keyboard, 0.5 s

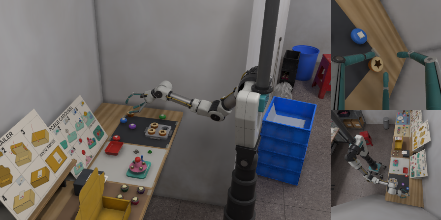R -221 1148 2089, -76 60 26, 0 -39 92, 64, tips 0 -39 200, 33 20 199, -33 19 199. Base. Camera 2015, 0 49 87, 100 0 0

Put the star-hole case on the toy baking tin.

> s1
